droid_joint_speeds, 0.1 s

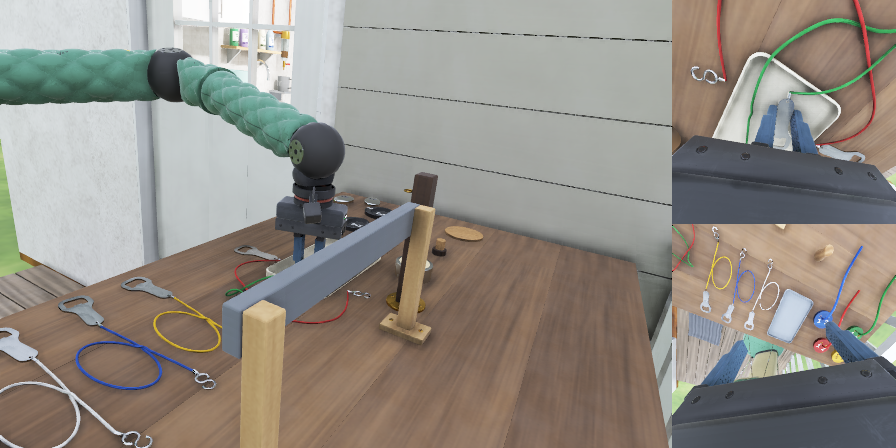R joints 150 64 -125 115 -60 99 -134, 592 -389 352, 0 0 -100, 0 -100 0, 110. L joints 97 18 -103 77 99 -81 -52, 894 -18 16, 0 0 -100, -95 32 0, 21. Torso joints 556. Camera 827 -702 348, 15 93 -33, 99 -13 9

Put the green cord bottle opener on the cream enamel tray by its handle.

[0.00, 0.00, 0.00, 0.00, 0.00, 0.00, 0.00, 0.00, 0.00, 0.00, 0.00, 0.00, 0.00, 0.00, 0.00, 0.72, 0.000]
